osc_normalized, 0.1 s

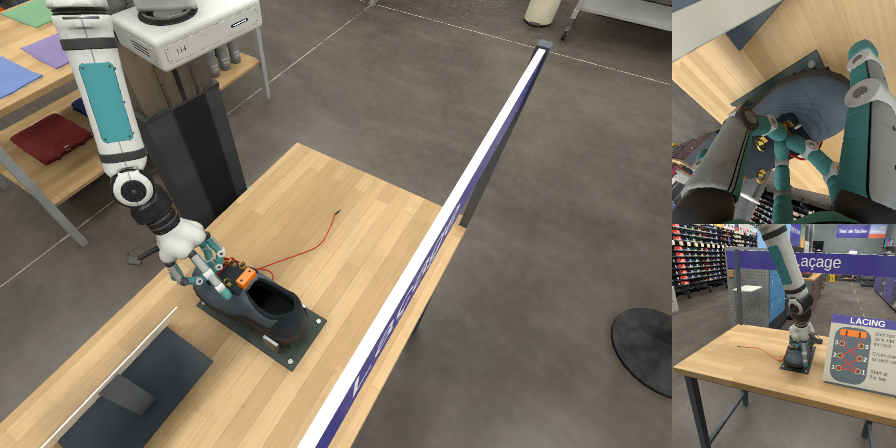R 551 -349 122, 44 6 -90, -17 98 -2, 1, tips 0 -8 134, 100 -33 139, 4 9 135, -7 5 135, -100 -33 139. Base. Camera 1028 -482 849, -39 46 -80, 76 65 0

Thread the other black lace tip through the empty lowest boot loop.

[0.000, 0.000, 0.000, 0.000, 0.000, 0.000, 1.00, 0.000, 0.000, 0.000, 0.000, 0.000, 0.000, 0.000, 0.000, 0.000, 0.000, 0.000, 0.000, 0.000, 0.000, 0.000, 0.000, 0.000, 0.000]
